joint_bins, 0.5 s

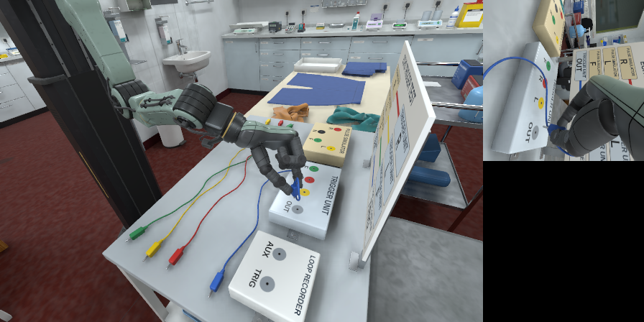R joints 16 23 82 34 -58 -95, 790 -104 102, 63 -32 -71, 51 86 6, 0, tips 24 42 148, 21 68 150, 8 54 75, -14 52 67. Torso joints 720. Base. Camera 883 -455 433, -42 69 -59, 88 47 -8

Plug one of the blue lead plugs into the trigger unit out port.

129 131 115 135 139 108 0 126 121 131 126 134 131 128 128 128 128 128 128 128 128 128 128
